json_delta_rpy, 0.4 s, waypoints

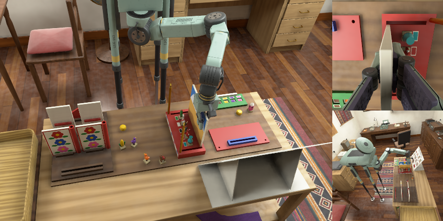R 726 201 899, 4 2 -100, 6 -100 -1, 8. Base. Camera 1439 -100 1782, -66 14 -74, 15 99 5

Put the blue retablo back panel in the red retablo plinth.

{"arm": {"position": {"x": -2.7, "y": 0.3, "z": -4.7}, "rotation": {"roll": 0.0, "pitch": -1.5, "yaw": -0.2}, "grip": 0.00}, "base": {"forward": -0.1, "left": 0.4, "turn_left": 0.0}}
